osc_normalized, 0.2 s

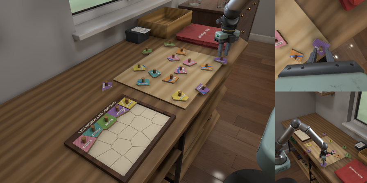R 435 -315 55, 0 0 -100, -57 -82 0, 28. Camera 175 723 555, 51 -62 -60, -79 -61 -4

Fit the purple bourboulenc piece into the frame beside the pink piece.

[0.000, -0.001, -0.062, -0.005, 0.012, 0.001, 0.48]
